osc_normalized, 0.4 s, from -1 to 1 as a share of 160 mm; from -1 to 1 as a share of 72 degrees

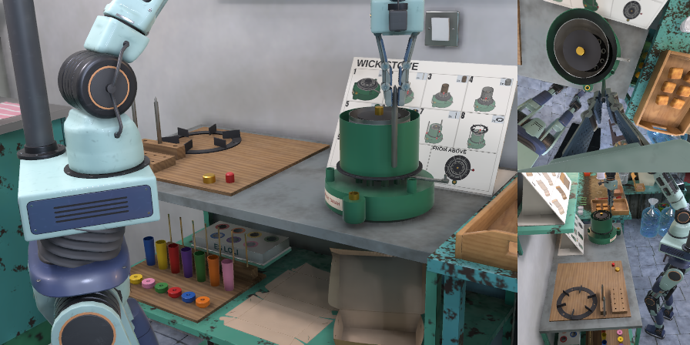R 586 -18 1124, -1 0 -100, 91 -42 -1, 10. Base. Camera -43 -1182 1408, 27 91 -31, 95 -30 -5

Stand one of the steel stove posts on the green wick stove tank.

[0.224, -0.015, 0.003, 0.000, 0.005, 0.015, 1.00, 0.000, 0.000, 0.000]
